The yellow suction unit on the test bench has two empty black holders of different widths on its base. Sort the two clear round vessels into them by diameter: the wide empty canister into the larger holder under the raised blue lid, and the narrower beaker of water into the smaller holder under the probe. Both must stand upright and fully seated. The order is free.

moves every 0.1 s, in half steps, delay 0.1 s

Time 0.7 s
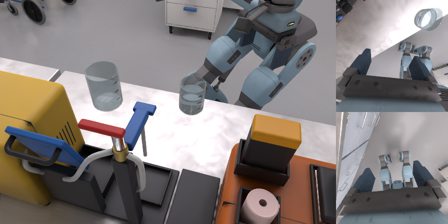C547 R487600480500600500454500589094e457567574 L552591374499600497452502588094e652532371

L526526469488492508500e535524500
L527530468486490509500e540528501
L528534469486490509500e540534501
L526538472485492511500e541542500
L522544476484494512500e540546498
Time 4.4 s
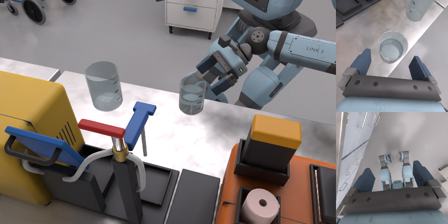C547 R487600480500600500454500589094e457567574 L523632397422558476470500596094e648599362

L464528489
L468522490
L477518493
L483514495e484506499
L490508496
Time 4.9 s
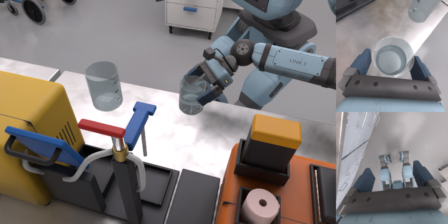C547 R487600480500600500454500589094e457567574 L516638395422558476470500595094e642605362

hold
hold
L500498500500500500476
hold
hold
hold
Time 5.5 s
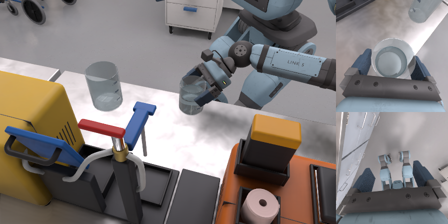C547 R487600480500600500454500589094e457567574 L515639395422558476470500595080e641605362

hold
hold
L500490500
L499478499
L495462493499496501500
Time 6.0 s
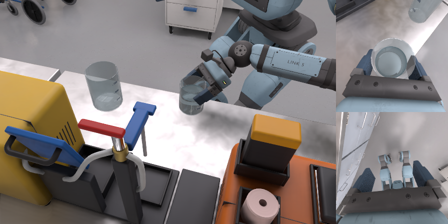C547 R487600480500600500454500589094e457567574 L515637394422558476470500595078e641604362

L492454485500490503500
L486464471501484501500
L478480456500476500500
L472492445500470500500
L469498436500466500500
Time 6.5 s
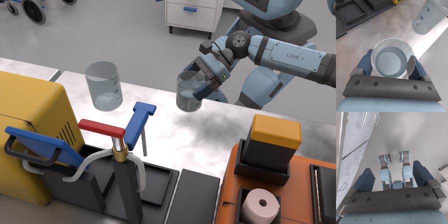C547 R487600480500600500454500589094e457567574 L512629388426558466459500591078e637604361

L469500433499464501500
L469500436499462501500e449516502
L469500436500462500500
L467500435500464500500
L470500435500464500500
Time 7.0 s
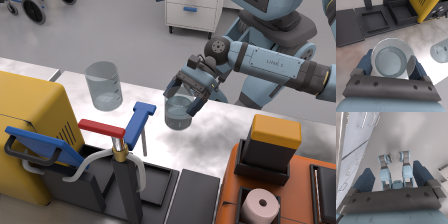C547 R487600480500600500454500589094e457567574 L503630370442558443430500571078e624610362

L472500436499464501500
L472500442499466501500
L477498449500470500500
L483498463500478500500
L489498476497486500500
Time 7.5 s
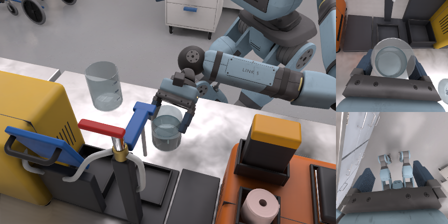C547 R487600480500600500454500589094e457567574 L494630352465558427410500543078e607614365

L494498489497492500500
L498498496
hold
hold
hold
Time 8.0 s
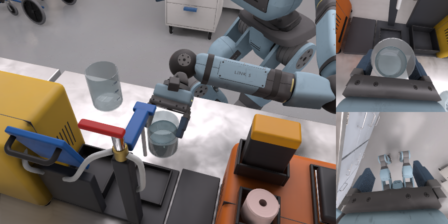C547 R487600480500600500454500589094e457567574 L493631349468557424408500539078e606615366

L497498494e500492497
L495498485
L492498473
L487500464
L482500454
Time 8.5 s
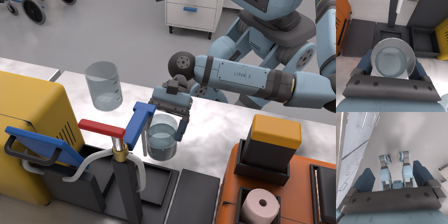C547 R487600480500600500454500589094e457567574 L491631345468557424408500539078e604613366

L481500447
L482498448
L484496453
L484496455
L485498460
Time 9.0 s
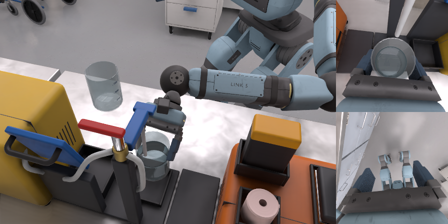C547 R487600480500600500454500589094e457567574 L486631330468557424408500539078e600613366

L489502471
L492504482500500500500e492494500
L497510492e497496500
L501514499
L501516501
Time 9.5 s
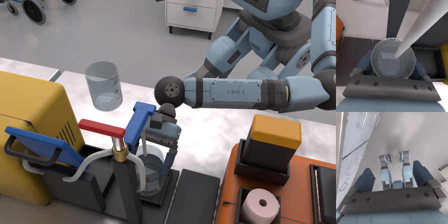C547 R487600480500600500454500589094e457567574 L484634324468557424408500539078e598612367

L501510501
L500504503
hold
L500502500
hold
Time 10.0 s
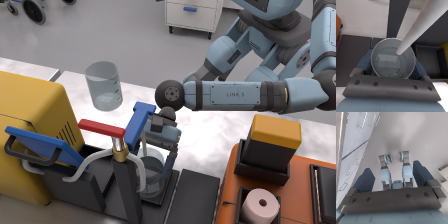C547 R487600480500600500454500589094e457567574 L484635324468557424408500539078e598613367

L500498500
hold
hold
hold
L500500500500500500516
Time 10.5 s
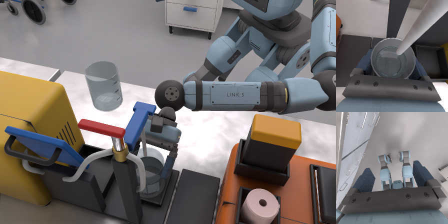C547 R487600480500600500454500589094e457567574 L484635324468557425408500539078e598613367

hold
hold
hold
hold
hold
L505494510
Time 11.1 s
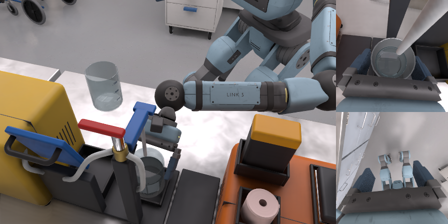C547 R487600480500600500454500589094e457567574 L484635324468557425408500539094e598613367

L509488519
L513478531
L517468540
L522458556
L523454567500500500460
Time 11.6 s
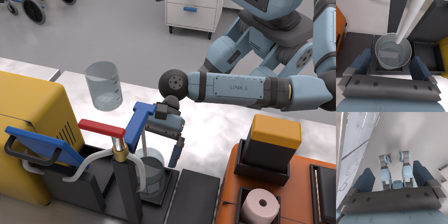C547 R487600480500600500454500589094e457567574 L487631331468557425408500539094e601612366

L515456576501504499460e508488494
L502464586504506498460e493490499
L486474593506510497464e476498505
L474480596507514495500e464504510
L469486596507514495500e454506515
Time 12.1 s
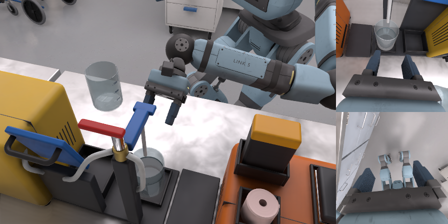C547 R487600480500600500454500589094e457567574 L489620353465559428410500543050e601610365

L465486595507514495500e448504518
L460484594507514495500e443502521
L456484593506514497500e440502524
L452486591506514497500e436502528
L449486589507514495500e432500533
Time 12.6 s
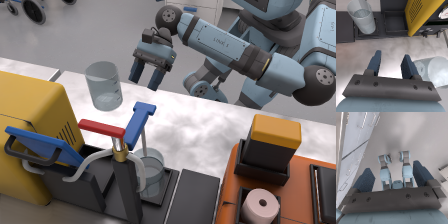C547 R487600480500600500454500589094e457567574 L479616380458565437417501555050e587612371

L447486582507514495500e434496534
L450488576506514497500e439496534
L462490560506510497500e453496528
L475492539504508498500
L488496519
